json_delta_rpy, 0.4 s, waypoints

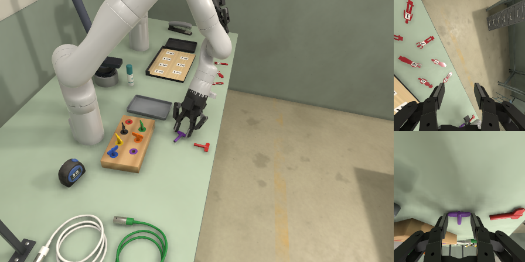R 378 -255 27, -24 -49 -84, 90 -45 0, 43. L 459 180 210, 49 -19 -85, 74 -42 53, 56. Camera 442 -947 717, -2 71 -71, 99 11 9

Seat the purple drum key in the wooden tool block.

{"right": {"position": {"x": -0.8, "y": -1.4, "z": 11.1}, "rotation": {"roll": 0.5, "pitch": 0.1, "yaw": 0.5}, "grip": 0.39}, "left": {"position": {"x": 0.0, "y": 0.1, "z": 0.0}}}
